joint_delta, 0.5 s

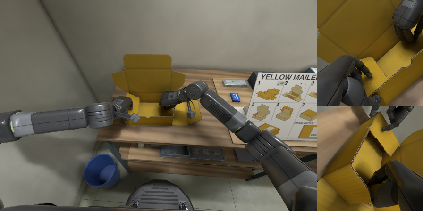R joints 45 24 -51 87 66 -60 -51, 503 -28 839, 27 5 -96, 5 100 7, 0, tips 16 41 124, 19 54 126, 5 51 124, -13 50 120, -27 52 109. L joints 65 53 -88 128 21 -70 77, 426 152 895, 16 -2 -99, -97 16 -16, 26, tips 15 -17 124, 16 -73 125, 6 -44 67, -10 -42 59, -21 -41 54. Torso joints 317. Base. Head 2 50. Camera 74 2 1402, 62 2 -78, 3 -100 0

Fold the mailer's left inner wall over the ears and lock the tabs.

R494494491478496504488500t502521491i501485494m500497499r501500500l500500500 L525544492489581596393515t500509500i499488500m500500507r500502505l501502504 B500500500
